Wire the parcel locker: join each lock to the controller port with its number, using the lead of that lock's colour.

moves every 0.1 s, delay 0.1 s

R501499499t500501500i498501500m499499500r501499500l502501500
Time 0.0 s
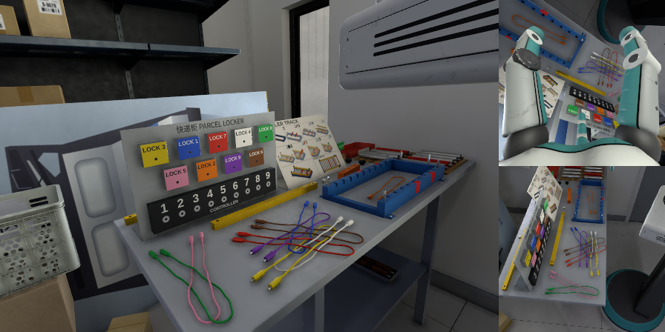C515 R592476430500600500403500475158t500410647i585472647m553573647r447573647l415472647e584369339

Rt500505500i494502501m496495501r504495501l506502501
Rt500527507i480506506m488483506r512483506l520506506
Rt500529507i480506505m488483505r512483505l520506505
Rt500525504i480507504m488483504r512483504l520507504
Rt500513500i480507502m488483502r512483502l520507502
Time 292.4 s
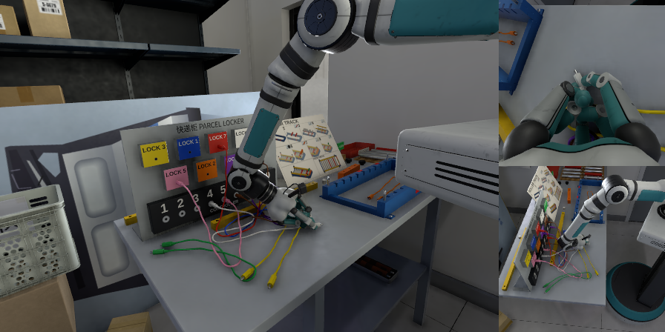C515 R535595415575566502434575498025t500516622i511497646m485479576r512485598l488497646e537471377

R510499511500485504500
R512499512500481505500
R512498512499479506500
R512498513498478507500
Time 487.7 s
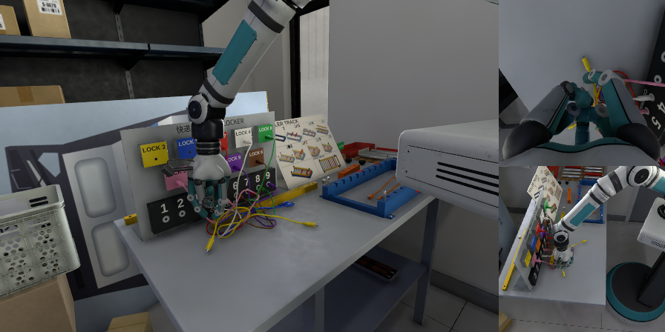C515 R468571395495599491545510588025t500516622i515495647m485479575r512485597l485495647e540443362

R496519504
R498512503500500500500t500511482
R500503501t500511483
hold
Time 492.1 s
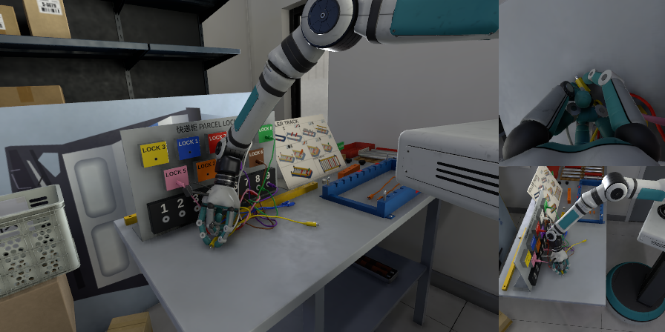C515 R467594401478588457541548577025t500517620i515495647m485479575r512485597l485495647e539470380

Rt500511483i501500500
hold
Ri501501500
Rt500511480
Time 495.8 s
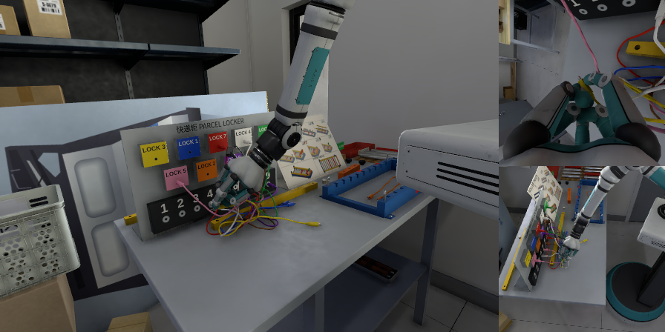C515 R472567400427568491567568471025t500516620i515499647m485479574r512485597l492499644e554435372

R501496513492530500500
R500499516492530500500
R498502520492530500500
R494506521492527500500
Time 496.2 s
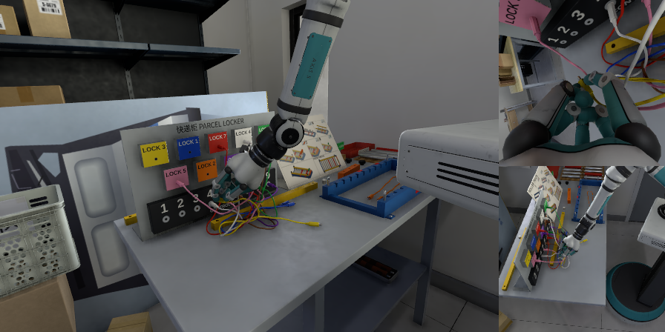C515 R472566408431570519543560433025t500516621i515499647m485479574r512485597l492499644e553432366

R490513523495516500500
R486519523
R482522519500501500500
R479523512
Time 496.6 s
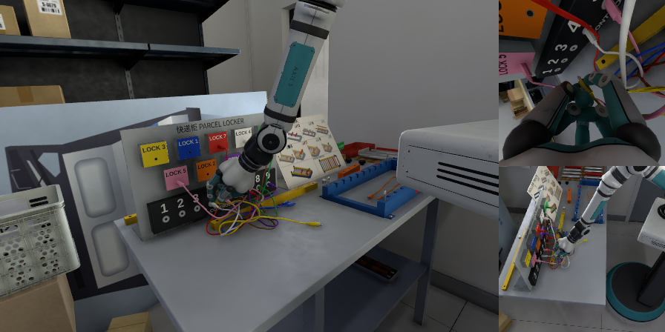C515 R468572417436572527529555422025t500517621i515499647m485479574r512485597l492499644e549439369

R481520508
R486516508
R493508505
R499501502
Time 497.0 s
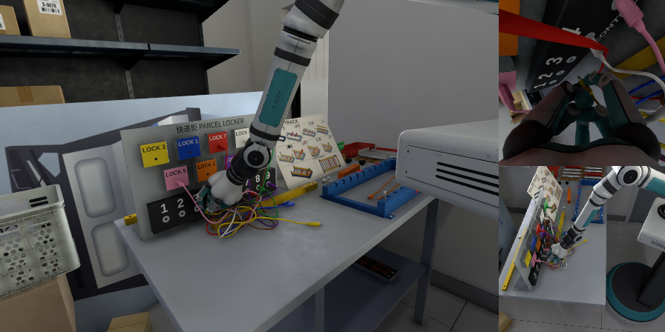C515 R458582422436572527529555422025t500516620i515499647m485479574r512485597l492499644e542451372

hold
hold
R506497493499500499500
R510495486498499496500
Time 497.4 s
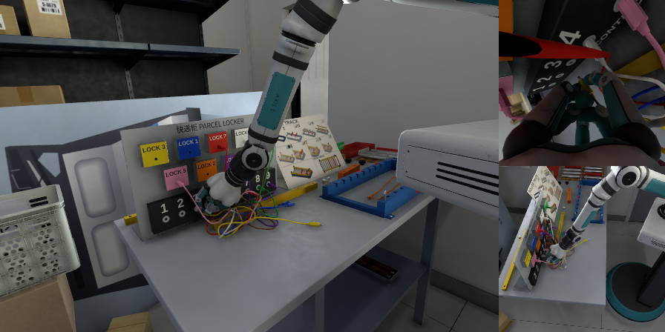C515 R459582422436572527529555422025t500516621i515499647m485479574r512485597l492499644e543450372

R510493485498497492500
R508495487498497488500
R506495490500498486500
R506495490504498484500
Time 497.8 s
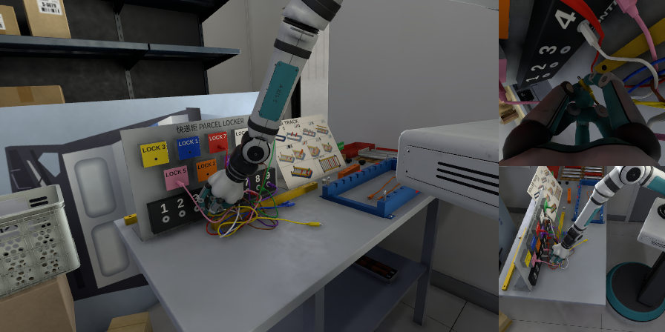C515 R462581417444580523537549422025t500516620i515499647m485479574r512485597l492499644e543446369

R504497493507498486500
R500500497508499490500
R498501501508500493500
R497501504511500494500
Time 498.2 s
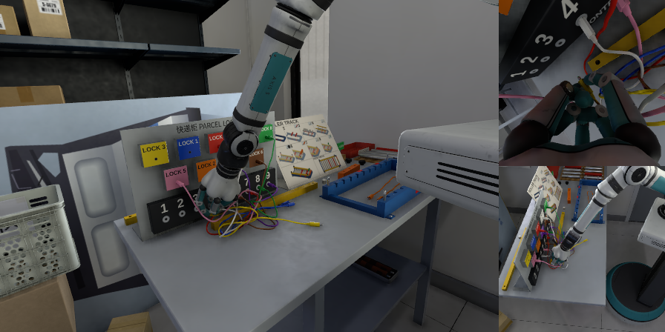C515 R464580415460587530549547427025t500516621i515499647m485479574r512485597l492499644e541444364

R496502505514501495500
R494502506516501497500
R493502508517500498500
R493503509512499500500
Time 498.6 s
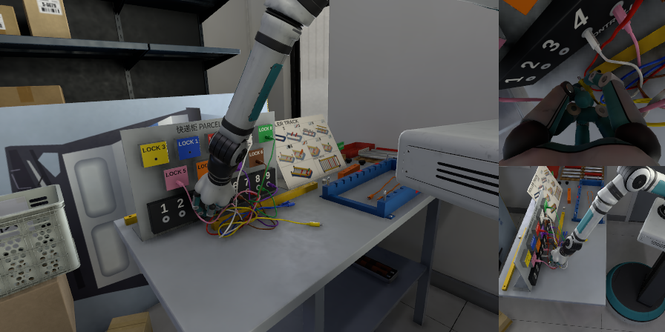C515 R461581418466582547552558437025t500516620i515499647m485479574r512485597l492499644e537448361

R493502510506499501500
R497500507503500501500
R500499502
R501499499
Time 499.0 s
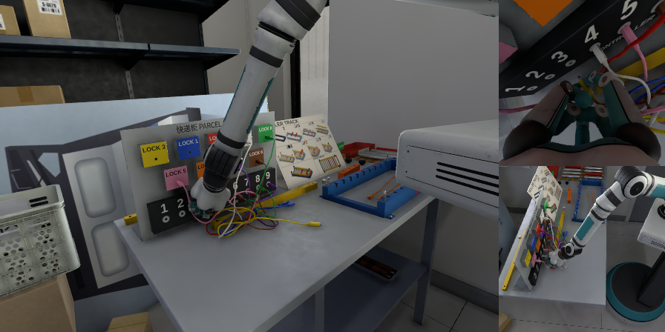C515 R458582422465575556552565445025t500516621i515499647m485479574r512485597l492499644e534452360

hold
hold
R498499503500501500500
R495500507501502501500
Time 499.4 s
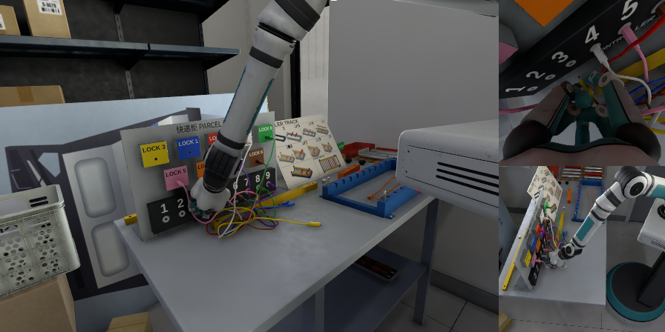C515 R458582422466575556552565445025t500516621i515499647m485479574r512485597l492499644e534452360

R493500509
R493500509501501501500
R494499507501501501500
R496499504
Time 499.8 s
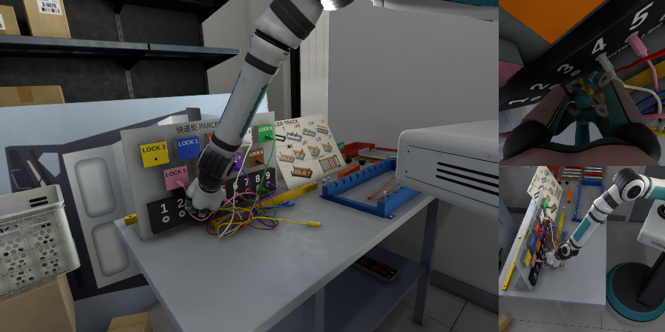C515 R454583426466574558550567445025t500517620i515499647m485479574r512485597l492499644e533456361

R498498503
R499498503
hold
hold
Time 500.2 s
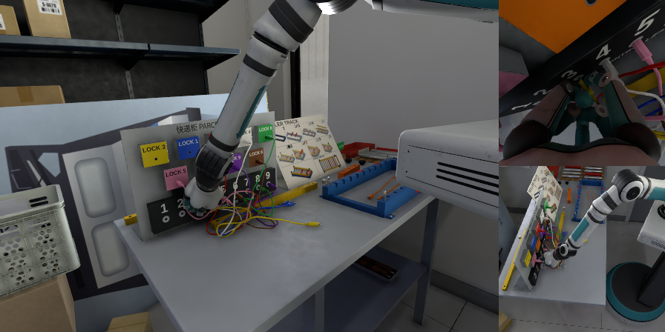C515 R453582428466574558550567445025t500516621i515500647m485479574r512485597l492500643e532457362

R502499498
R503499497
R503499497
R502498498
